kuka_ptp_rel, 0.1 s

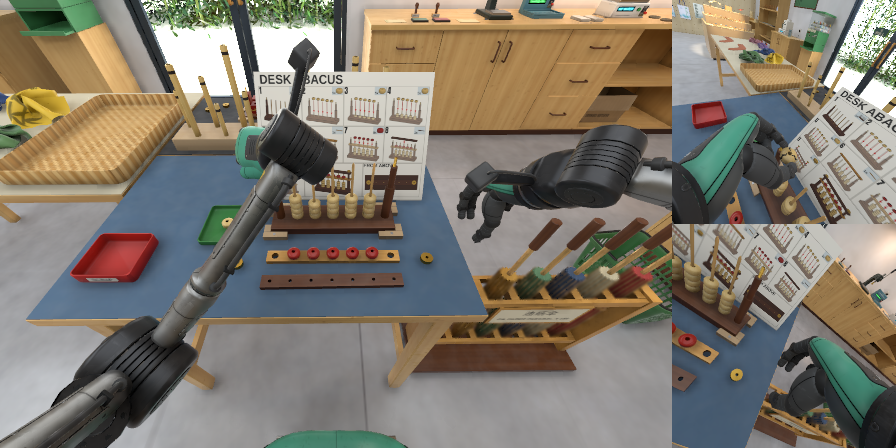R joints 92 77 -86 129 56 -67 58, 480 -247 123, -1 0 -100, 100 0 -1, 41, tips 15 19 125, 24 74 125, 6 75 126, -10 40 66, -22 39 59. L joints 45 7 -37 115 -28 -110 112, 576 102 213, 73 -18 -65, -25 -97 -1, 13, tips 16 -27 124, 16 -66 125, 6 -45 66, -10 -42 58, -21 -41 53. Torso joints 207. Base. Camera 159 0 474, 67 0 -74, 0 -100 0

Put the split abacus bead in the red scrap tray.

R: PTP_REL {A1 -0.07, A2 0.00, A3 -0.05, A4 -0.01, A5 -0.08, A6 0.06, A7 0.04}
L: PTP_REL {A1 -1.40, A2 2.29, A3 2.71, A4 2.72, A5 1.96, A6 -0.64, A7 -2.38}
L: GRIP(0.0)
L: SET_thumb({thumb_x -1.5, thumb_y -0.4, thumb_z -0.1})
